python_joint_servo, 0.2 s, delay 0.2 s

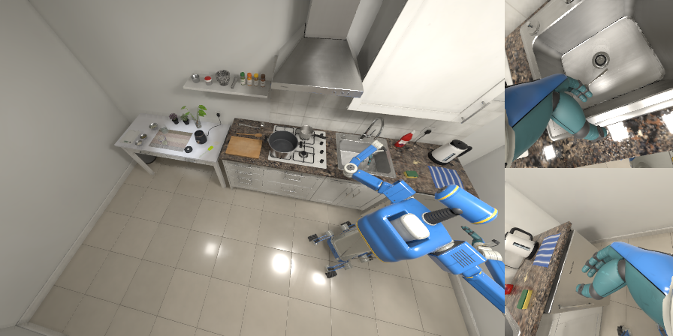R joints 28 89 -43 132 58 -21 131, 497 -155 251, 17 94 -28, 81 -29 -50, 26, tips 15 26 125, 24 67 126, 6 68 125. L joints -45 65 56 108 79 -105 63, 232 586 219, -13 -56 -82, -18 -80 58, 69, tips 15 -5 124, 24 -89 125, 7 -89 125. Torso joints 622. Base. Camera -1052 80 1569, 16 51 -85, 95 -32 -2
right.servo_j([0.497, 1.560, -0.758, 2.312, 1.013, -0.360, 2.289])
right.gripper.move(0.026)
right.move_thumb(0.015, 0.026, 0.125)
right.move_index(0.024, 0.067, 0.126)
right.move_middle(0.006, 0.068, 0.125)
left.servo_j([-0.777, 1.133, 0.981, 1.883, 1.371, -1.831, 1.091])
left.gripper.move(0.069)
left.move_thumb(0.015, -0.005, 0.124)
left.move_index(0.024, -0.089, 0.125)
left.move_middle(0.007, -0.089, 0.125)
torso.move(0.622)
base.move(0.000, 0.000, 0.000)

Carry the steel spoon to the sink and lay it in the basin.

right.servo_j([0.499, 1.561, -0.758, 2.311, 1.015, -0.361, 2.289])
right.gripper.move(0.027)
right.move_thumb(0.016, 0.026, 0.125)
left.servo_j([-0.935, 1.011, 1.133, 2.201, 1.478, -1.877, 1.251])
left.gripper.move(0.083)
left.move_thumb(0.015, 0.002, 0.124)
left.move_index(0.024, -0.096, 0.125)
left.move_middle(0.007, -0.095, 0.125)
